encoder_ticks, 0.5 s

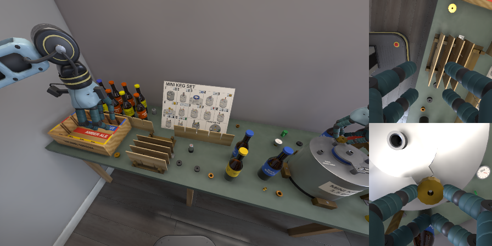R joints 102 59 -116 27 -73 88 101, 471 -650 955, 0 1 -100, 71 70 1, 23, tips 19 -19 131, 19 20 131, -19 7 127, -19 -7 126. L joints 122 60 -103 107 -71 99 46, 438 262 1072, 0 0 -100, 100 0 0, 30, tips 18 23 131, 19 -23 131, -19 -23 131, -19 23 131. Torso joints 667. Base. Head 0 45. Camera 134 -1 1370, 71 0 -71, 0 -100 0
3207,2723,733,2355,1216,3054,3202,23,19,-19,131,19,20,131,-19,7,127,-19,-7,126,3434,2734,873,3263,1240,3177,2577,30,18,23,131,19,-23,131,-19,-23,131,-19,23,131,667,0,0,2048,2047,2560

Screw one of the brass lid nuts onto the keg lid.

3242,2781,723,2439,1189,3052,3897,8,19,-17,130,19,15,129,-19,6,127,-19,-6,126,3433,2732,873,3261,1239,3177,2576,31,18,23,131,19,-23,131,-19,-23,131,-19,23,131,667,0,0,2048,2047,2560
